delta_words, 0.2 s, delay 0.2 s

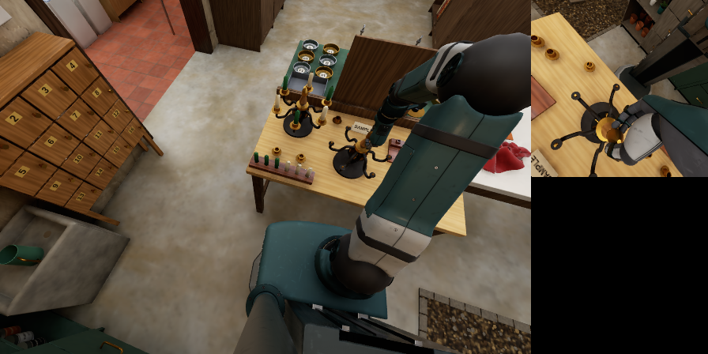R 412 650 492, 14 80 58, -19 60 -78, 26, tips 15 27 124, 24 67 125, 6 70 125. Base. Camera 886, 0 90 43, 100 0 0

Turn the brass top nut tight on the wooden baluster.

R right 1 down 1 away 1 ccw 20 open 4t500498500i500502500m500503500 B500500500
